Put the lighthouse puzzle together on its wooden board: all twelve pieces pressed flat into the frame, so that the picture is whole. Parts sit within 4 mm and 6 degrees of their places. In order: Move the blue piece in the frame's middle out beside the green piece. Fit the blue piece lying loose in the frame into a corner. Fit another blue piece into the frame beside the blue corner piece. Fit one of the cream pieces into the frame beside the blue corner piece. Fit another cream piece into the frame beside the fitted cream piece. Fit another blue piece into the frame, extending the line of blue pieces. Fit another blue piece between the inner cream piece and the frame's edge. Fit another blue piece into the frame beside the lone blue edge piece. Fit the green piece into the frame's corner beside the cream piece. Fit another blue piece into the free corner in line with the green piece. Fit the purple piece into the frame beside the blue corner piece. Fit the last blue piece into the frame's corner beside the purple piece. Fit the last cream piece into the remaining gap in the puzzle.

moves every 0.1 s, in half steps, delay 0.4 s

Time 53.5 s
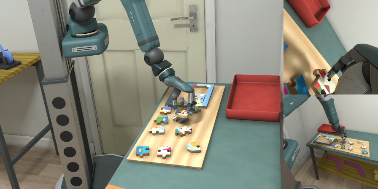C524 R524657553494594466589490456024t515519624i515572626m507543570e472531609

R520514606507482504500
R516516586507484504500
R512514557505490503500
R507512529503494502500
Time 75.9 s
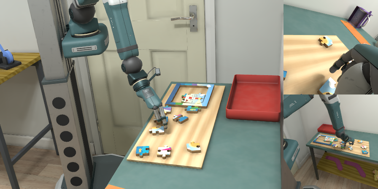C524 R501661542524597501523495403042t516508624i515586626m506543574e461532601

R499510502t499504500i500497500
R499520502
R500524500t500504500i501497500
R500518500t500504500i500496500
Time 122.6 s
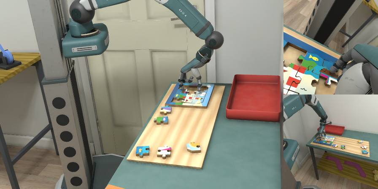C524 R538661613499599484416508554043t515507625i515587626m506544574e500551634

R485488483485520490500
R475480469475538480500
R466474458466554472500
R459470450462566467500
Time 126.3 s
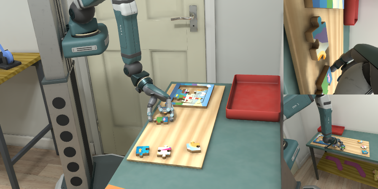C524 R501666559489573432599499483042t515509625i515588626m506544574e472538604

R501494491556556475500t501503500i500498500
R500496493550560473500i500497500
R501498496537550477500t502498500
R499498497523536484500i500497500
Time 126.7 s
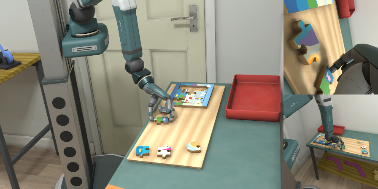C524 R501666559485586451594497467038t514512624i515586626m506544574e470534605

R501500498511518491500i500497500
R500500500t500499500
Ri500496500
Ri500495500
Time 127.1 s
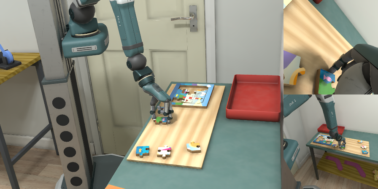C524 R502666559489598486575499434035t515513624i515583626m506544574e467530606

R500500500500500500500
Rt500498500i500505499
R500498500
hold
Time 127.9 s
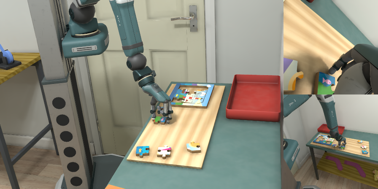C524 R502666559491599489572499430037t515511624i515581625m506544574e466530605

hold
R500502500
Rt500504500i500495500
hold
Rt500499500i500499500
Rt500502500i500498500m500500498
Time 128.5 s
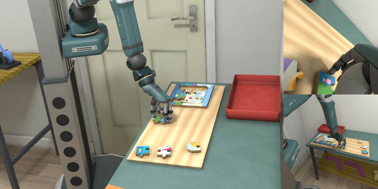C524 R502665559491599489572498430032t515514624i515579625m506544574e466530606

Rm500500497
R500498500t500504500i500497500
R500494500i500497500m500500497
R500486500i500496500
R501478503501496503500
R505472506500488510500m500500499
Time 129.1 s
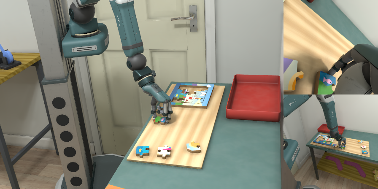C524 R502666559491599489572499430030t515515625i515577625m506544572e466530605

R511470512503472521500t500504499
R519470522504456534500
R522472532505440542500
R526476537506428548500
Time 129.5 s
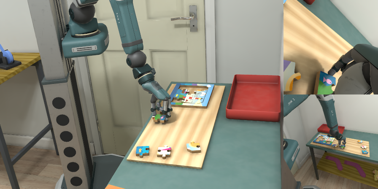C524 R502662559490599489573500432030t515516625i515577625m506544570e466528607

R525478538507422546500
R525480538510420543500
R524482540512420542500
R521484541515418539500
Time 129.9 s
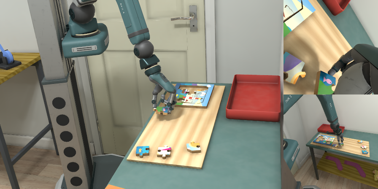C524 R505657564470594484589521460029t515516624i515577626m506544569e466523612

R521488541517418536500
R519494540519418532500
R517498538521418529500
R516502537525418527500
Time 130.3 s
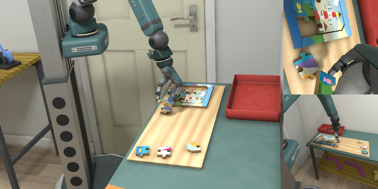C524 R509652571456584469585550514029t515516624i515577626m506544569e470522617

R514504536528420526500
R514508536530420523500
R514512533533422520500
R515514532536424518500
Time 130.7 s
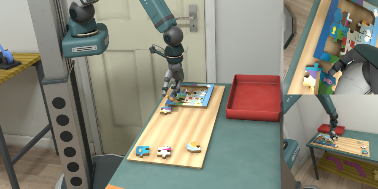C524 R513651579461580454549560563029t515516624i515577626m506544569e476525620

R513516531540426515500
R516520530543428515500
R517522528547430513500
R516524526547438510500
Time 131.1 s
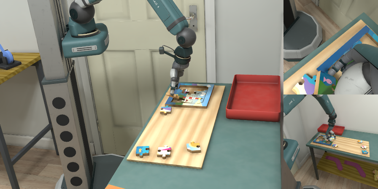C524 R516653586474585454496546588029t515516624i515577626m506544569e483532621

R513526521542448506500
R510524517531464504500
R506518509518480502500
R502512504509492501500
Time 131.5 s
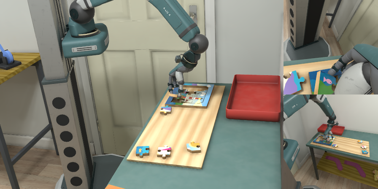C524 R520657593485595473447516584029t515516624i515577626m506544569e490543621

hold
R500500500500500500500
hold
hold
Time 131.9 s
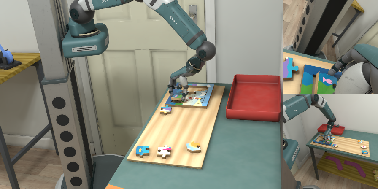C524 R522662596486598488430499571029t515516624i515577626m506544569e494553621

R498500499502496497500
R496500499506492495500
R494502498506492495500
R497506498505492496500
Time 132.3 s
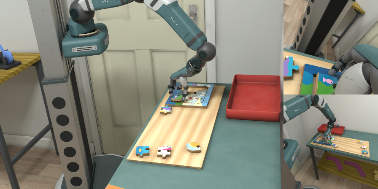C524 R522662596486598489429498571029t515516624i515576626m506544569e494554620

R498508499
R500508500501498498500
hold
hold
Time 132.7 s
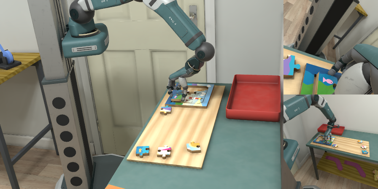C524 R521662596490599491426498567029t515516624i515576626m506544569e494553620

R499498502
R498496503500498500500
R498500503
R499504502
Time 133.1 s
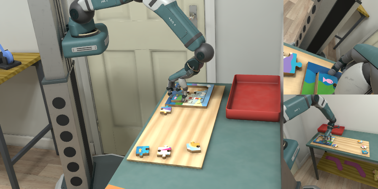C524 R521663596491599492425498566029t515517624i515576626m506544569e494553620

R500504500500500500500
hold
hold
Rt499501500i500498500
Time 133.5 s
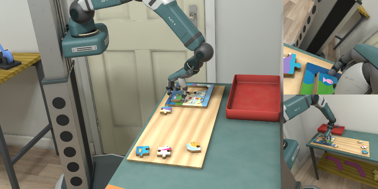C524 R521663597491599492424498565029t515516624i515576626m506544569e494552620

R500500500t500499500i500500501
R500498500t500498500i500502500
Rt500496500i500504500
R500492500t500490500i500511499m500500501
R500486500t500491500i500509499m500500503
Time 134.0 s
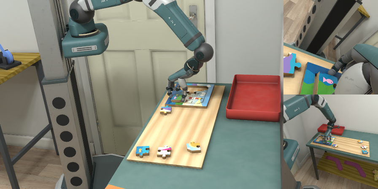C524 R521663597492599492424499565029t515516624i515577626m506544569e494552620

R500482500t500494500m500500504
R500484500
R500490500m500500502
hold
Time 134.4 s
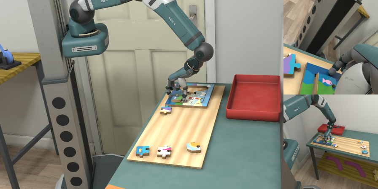C524 R521662597491599492424498565039t515510624i515584626m506544570e494552620

hold
hold
R521494480496502495500
R539490461493502488500
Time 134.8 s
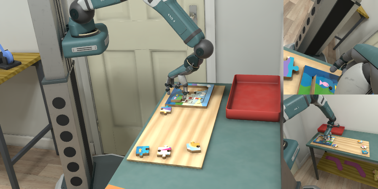C524 R521660597492599492424499565044t515506624i515587625m506544574e493550620

R543494459492502487500
R531502468492502490500
R518512484
R506522495
R500524500
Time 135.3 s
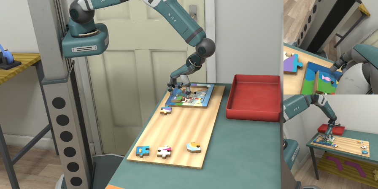C524 R525659593495599490425503566044t515506624i515587625m506544574e493551620

R500520500
hold
R500502500i500500501
R500492500
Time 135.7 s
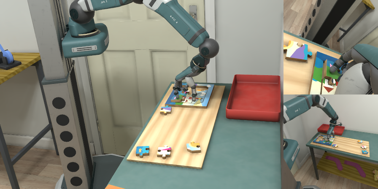C524 R529661588499599487426508567044t515506624i515587625m506544574e493555618

R500482500
R500482500
hold
hold
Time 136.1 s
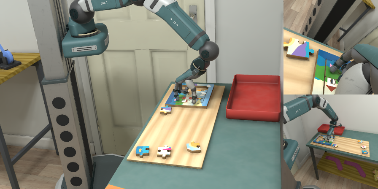C524 R529663588499599488426508567044t515506624i515587625m506544574e494556618

hold
R496496492493510500500
R490492483484524499500
R480484465472544498500
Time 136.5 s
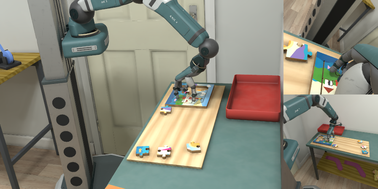C524 R529660589499599487426508567045t515506624i515588626m506544574e493554618

R471480454463562497500
R468478444459576496500
R468478440460582495500
R468480437461586493500
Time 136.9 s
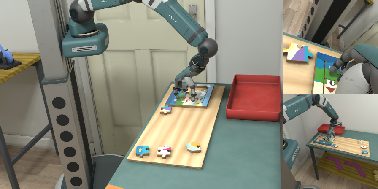C524 R528659587498598482431512572045t515506624i515587626m506544574e492552618

R468482437464588492500
R469484435466590489500
R470486434467592488500
R470490431471594485500
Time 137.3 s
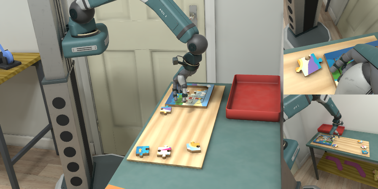C524 R522655575486591460473536590045t515506624i515587626m506544574e486543614

R468494430474594485500
R466498429476594481500
R465500428479594478500
R462504428480594477500
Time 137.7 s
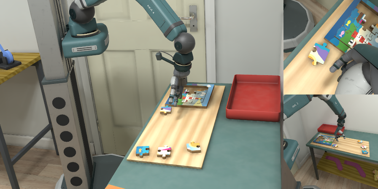C524 R514651561464581455532556576045t515506624i515587626m506544574e478538610

R460508427482594473500
R460512427481594470500
R458516426484592467500
R456518429485590465500
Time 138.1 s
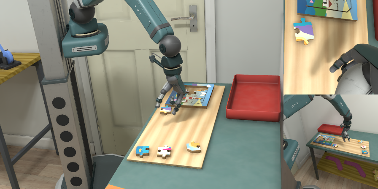C524 R507651547448581472576559528045t515506624i515587626m506544574e471536605

R453520430485590461500
R453520430485588458500
R452522431486584457500
R453524437487580455500
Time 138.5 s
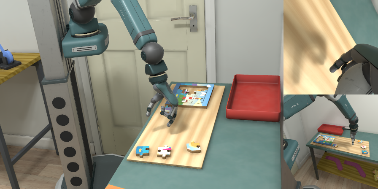C524 R499653533455589495584541466045t515506624i515587626m506544574e463536599

R454522442489572456500
R464516456490554464500
R477512473494534477500
R487506487496516488500
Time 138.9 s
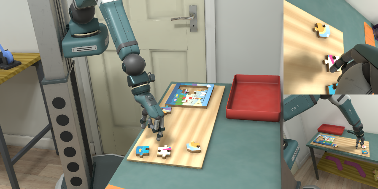C524 R491658519483598507555515418044t515506624i515587626m506544574e456539594

hold
hold
R500500500500500500500
hold
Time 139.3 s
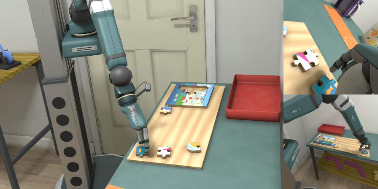C524 R485661509511599502520500402044t515506624i515587626m506544574e451542590

R500502500t500505500i500497499
R500508500
R500516500t500505500i500496500
R500522500t500505500i500494500
R500520500
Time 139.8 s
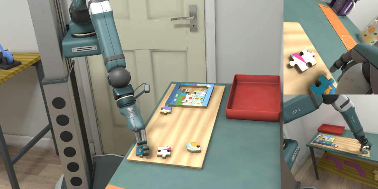C524 R484661509513599501517499401044t515506624i515587626m506544574e450543590

R500512500t500504500i500495500
Rt500503500i500495500
R500500500t500503500i500495500
Rt500503500i500495500
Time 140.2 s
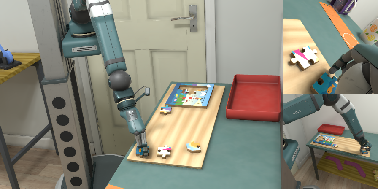C524 R484665509513599501517499401035t515512624i515581625m506544574e451545589

Rt500504500i500495500
Rt500504500
R500496500t500503500i500498500
R500490500m500500498
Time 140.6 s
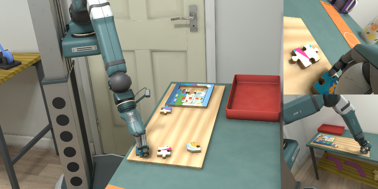C524 R484666509513599501517499401029t515516624i515576625m506544574e451546589

R501480503t500504500i500496500m500500497
R505474511496498499500m500500497
R517472531488494497500
R534472552483492493500
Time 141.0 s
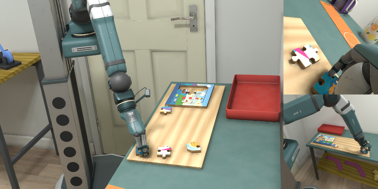C524 R484665509513599501517499401027t515517624i515574625m506544574e451546589

R549474577477488491500
R558480593473484489500i501496499m500500499
R562484600476482489500
R564490602482482490500
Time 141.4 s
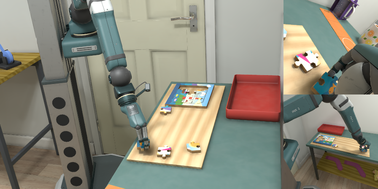C524 R487660512514599496519493402027t515517625i515574626m506544571e451541591

R568494599492480494500
R570500600498480499500
R570506596508478503500
R570510596513478509500
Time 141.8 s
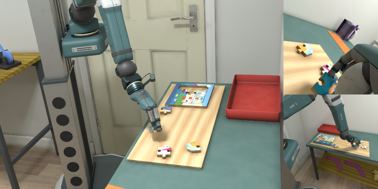C524 R498656530523596481529475408027t515517625i515574625m506544570e457534597

R571514594522478515500
R569518590524478519500
R560522575522482517500
R547526559517486514500
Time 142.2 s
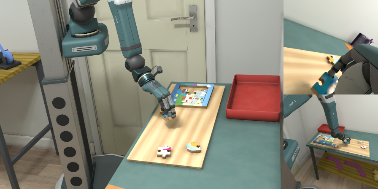C524 R512656550525596485542475413027t515517625i515574625m506544570e465531604

R529528536510492510500
R515526517507496504500
R504520508
R502512501
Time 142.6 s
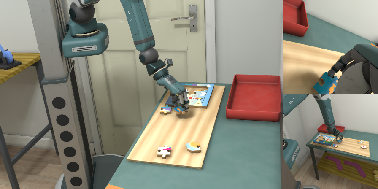C524 R524660567515599502556494417027t515517625i515574625m506544570e473529612

R500506500503508492500
R498502499507520486500
R494502498514536473500
R492502497519548462500
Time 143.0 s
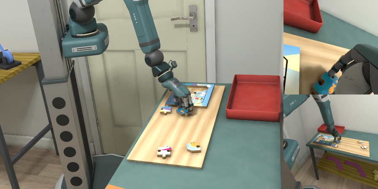C524 R526665571511599507558499419027t515517625i515574625m506544570e476532612

R489504498517552454500
R489506498514548451500t503504500m500500499
R490506500511538459500
R493506500506524470500
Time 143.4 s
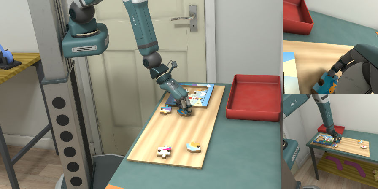C524 R526666571522597509546498411027t514517625i515574625m506544570e477533611

R497502498501512484500
R498500499
Rt499504499
hold
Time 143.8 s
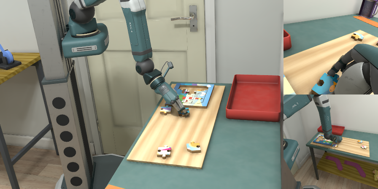C524 R526666571556583506512499401026t516517625i515574625m506544569e477538609

Rt499503500i500497500
Rt500501500i500499500
R500498500t501499500i500501500
R500496500t501497500i500503500
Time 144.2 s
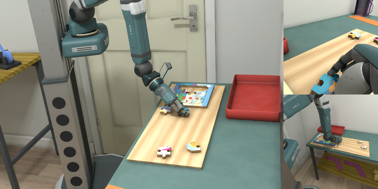C524 R525666570560580504509499400026t516517625i515574625m506544569e478540608

R502492501t501495500i500505500
R502484504501498503500t500494500i500507500m500500502
R502478511501496506500t499496500m500500504
R505472532502486516500t499499500i500503500m500500504
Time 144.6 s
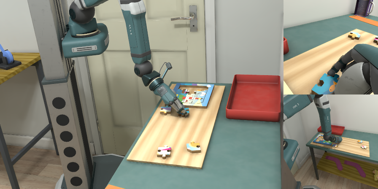C524 R525666570560580504509499400028t516516625i515575625m506544569e478540608

R511472556501472527500m500500503
R516474583500458539500m500500502
R520478603500446543500
R522484614499438545500
